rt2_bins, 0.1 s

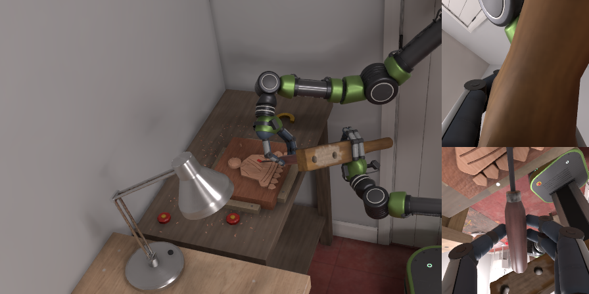R 647 -6 135, -41 38 -83, -67 -74 -1, 22, tips 0 -18 144, 12 21 146, -12 20 146. L 458 -45 198, 14 -70 70, 54 -54 -64, 0, tips 0 1 142, 12 -2 144, -12 -7 142. Base. Camera 517 1301 1275, 19 -76 -63, -98 -11 -16

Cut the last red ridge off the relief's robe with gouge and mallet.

0 128 128 128 128 128 128 241 128 128 128 128 128 128 128 128 128 133 125 124 126 138 115 255 128 128 128 128 128 128 128 128 128 128 128 128
